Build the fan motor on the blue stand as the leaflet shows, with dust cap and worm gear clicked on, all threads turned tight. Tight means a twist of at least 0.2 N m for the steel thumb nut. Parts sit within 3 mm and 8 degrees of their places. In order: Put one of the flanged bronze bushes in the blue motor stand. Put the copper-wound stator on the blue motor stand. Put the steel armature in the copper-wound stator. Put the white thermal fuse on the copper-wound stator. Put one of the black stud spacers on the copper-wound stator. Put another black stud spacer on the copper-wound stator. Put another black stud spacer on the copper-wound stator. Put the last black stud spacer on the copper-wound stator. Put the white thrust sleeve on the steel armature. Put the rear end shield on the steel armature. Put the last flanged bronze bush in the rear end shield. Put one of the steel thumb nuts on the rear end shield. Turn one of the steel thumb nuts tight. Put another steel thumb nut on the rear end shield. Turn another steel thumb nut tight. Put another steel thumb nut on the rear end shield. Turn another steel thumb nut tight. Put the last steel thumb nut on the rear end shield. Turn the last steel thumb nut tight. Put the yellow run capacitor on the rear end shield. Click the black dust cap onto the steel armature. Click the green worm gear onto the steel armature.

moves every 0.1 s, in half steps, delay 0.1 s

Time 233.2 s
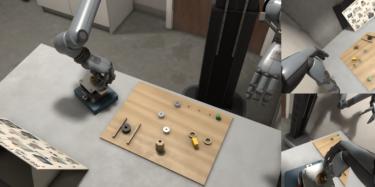C550 R459729464500600500599500486018t511527623i525564625m506560625r486542557e471648536 L585681408500600501556499583096t517513622i529394623m506393625r482393621e646692473

Rt504496500i501506500m500510500r500499505
Rt504499500i500503499m500509499r500498506
Rt503502501m500503500r500499506
Ri500499500m500499500r500499505
hold
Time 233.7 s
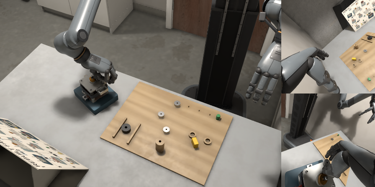C550 R459729464501600500599499486028t516524624i526569624m506570624r487540564e471648536 L585680408500600501556499583096t517513622i529394623m506393625r482393621e646692473

R502498499r500500502
L502500501
R499498502 L500500500
R499488502t500501499 L500500500
R500474500t500498499i500502500m500502500
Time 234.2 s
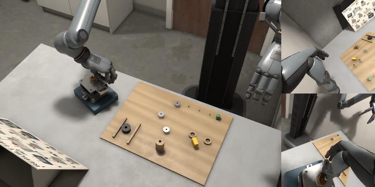C550 R460729464501600500599499486027t516525624i525568625m506568624r487540567e471647536 L585681408501600501556499583096t517513622i529394623m506393625r482393621e646692473

R505460495
R515454490t500498500i500502500m500502500
R534468474
R555490457500502500500
R568510446500504500500
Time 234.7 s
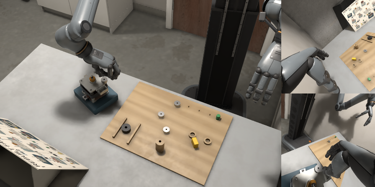C550 R465720460500600500599500486031t516523623i526570625m506570624r487540567e470643537 L585680409500600501556499583096t517513622i529394623m506393625r482393621e646692473

R576520440500504500500
R579526438500504500500
R579528436500504500500
R579530438500504500500
R579532438
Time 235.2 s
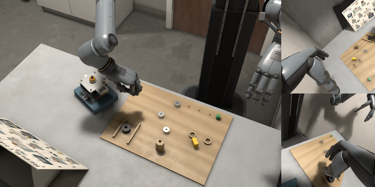C550 R485726444500600501598500482031t516523623i526571625m506571624r487540567e472652529 L585681408501600501556499583096t517513622i529394623m506393625r482393621e646692473

R579532438500504500500
R577532438
R576532440498504501500
R576532442498504501500
R571532444500504500500
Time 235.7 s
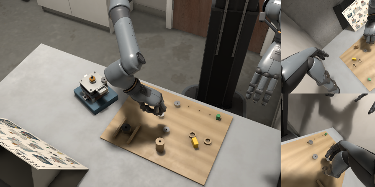C550 R507735427500600500598500479031t516523623i526571625m506571624r487540567e479663515 L585681408501600501556499583096t517513622i529394623m506393625r482393621e646692473

R563532451e534520451
R544526466498502499500
R526520482
R510510494
hold
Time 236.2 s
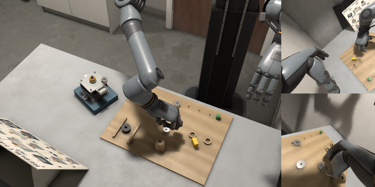C550 R519742418500600501597500477031t516523623i526571625m506571624r487540567e487669504 L585681408500600501556499583096t517513622i529394623m506393625r482393621e646692473

R500498500
hold
R500502500
R499508502
R499518502
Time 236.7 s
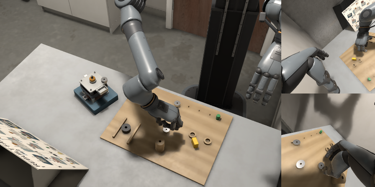C550 R519742418500600500597500477031t516523623i526571625m506571624r487540567e487669504 L585681408500600501556499583096t517513622i529394623m506393625r482393621e646692473

R501532502
R501542502
R499538502
R500524500
R500512500
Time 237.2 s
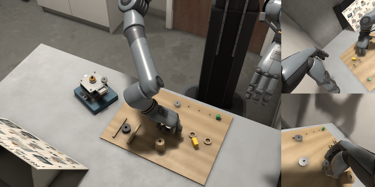C550 R519751418500600500597500477031t516523623i526571625m506571624r487540567e491672503 L585681408500600501556499583096t517513622i529394623m506393625r482393621e646692473

hold
hold
Rt500503500i500497500m500498500
Rt500505500i500495500m500495500
Ri500495500
Rt500504500i499495500m500495500
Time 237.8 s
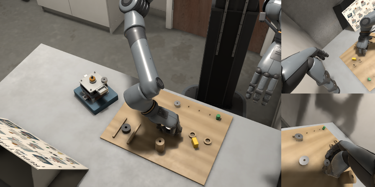C550 R519752418500600500597500477028t517525623i526569625m506569624r487540567e491672503 L585681408500600501556499583096t517513622i529394623m506393625r482393621e646692473

Rt500503500i499495500m500495500
Rt500499500i500499500m500495500
Rm500495500
Rm500498500
Rt501508499i500495499m500499499r500500499
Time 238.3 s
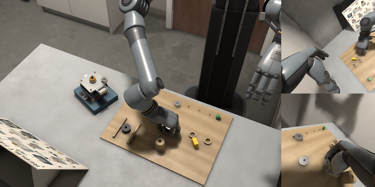C550 R519752418500600500597500477020t516526624i525564625m506561625r487540567e491672503 L585681408500600501556499583096t517513622i529394623m506393625r482393621e646692473

Rt501513497i499493498m500497498r500500497
Rt501509498i500495499m500498499
Rt501509498i500494499m500497499r500500497
Rt501510497m500496498r500500497
Rt501511497i499493498r500500497
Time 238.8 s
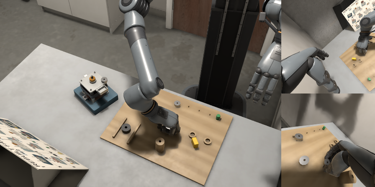C550 R519752418500600500597500477017t516529623i525563625m506561624r487540563e491672503 L585681408500600501556499583096t517513622i529394623m506393625r482393621e646692473

Rr500500497
Rr500500497
hold
R500498500t502512497i499492497m500495498r500501498
R499486502
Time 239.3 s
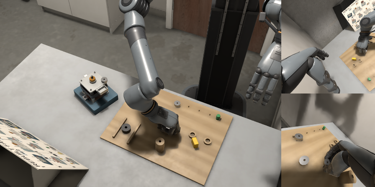C550 R519752418500600500597500477017t516529623i525563625m506561624r487540559e491672503 L585681408500600501556499583096t517513622i529394623m506393625r482393621e646692473

R495472503r500501499
R481458509500506500500t502513497r500501499
R462452519500512500500r500501499
R440452532500518500500r500501499
R423454540500526500500t502514496
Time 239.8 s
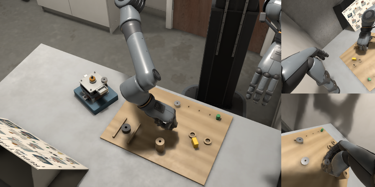C550 R515744420500600500596500473016t516529623i525563625m506561624r487542557e486669508 L585681408500600501556499583096t517513622i529394623m506393625r482393621e646692473

R416458544500530500500t502515496i499491498m500494498e457460567
R411464545500530500500e462456566
R409466546500530500500
R410468549502530501500i499490497
R409468548500530500500
